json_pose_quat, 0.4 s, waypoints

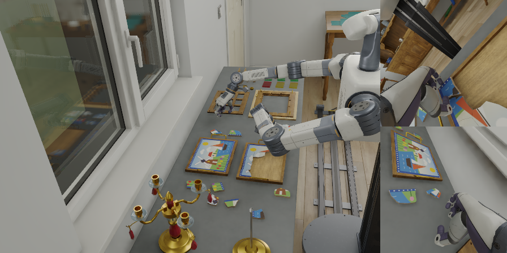R 688 -349 57, 0 0 -100, 71 70 0, 30, tips 16 16 107, 16 79 108, 6 44 74, -10 40 66, -22 39 60. L 364 -124 27, -3 -16 -99, 99 -16 0, 20, tips 17 -22 107, 17 -70 109, 6 -45 62, -10 -42 56, -22 -41 51. Base. Camera 313 1415 1126, 27 -81 -53, -96 -26 -9
{"right": {"position": [0.688, -0.349, 0.057], "rotation": [0.003, -0.386, -0.922, -0.001], "gripper": 0.030, "thumb": [0.016, 0.016, 0.107], "index": [0.016, 0.079, 0.108], "middle": [0.006, 0.044, 0.074], "ring": [-0.010, 0.040, 0.066], "little": [-0.022, 0.039, 0.060]}, "left": {"position": [0.364, -0.124, 0.027], "rotation": [0.051, 0.758, 0.648, -0.060], "gripper": 0.020, "thumb": [0.017, -0.022, 0.107], "index": [0.017, -0.070, 0.109], "middle": [0.006, -0.045, 0.062], "ring": [-0.010, -0.042, 0.056], "little": [-0.022, -0.041, 0.051]}, "base": [0.000, 0.000, 0.000]}

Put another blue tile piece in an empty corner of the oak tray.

{"right": {"position": [0.687, -0.349, 0.058], "rotation": [0.002, -0.386, -0.923, -0.001]}, "left": {"position": [0.365, -0.123, 0.024], "rotation": [0.051, 0.757, 0.648, -0.060], "gripper": 0.005, "thumb": [0.017, -0.033, 0.103], "index": [0.019, -0.056, 0.103], "ring": [-0.011, -0.042, 0.057], "little": [-0.021, -0.041, 0.052]}}
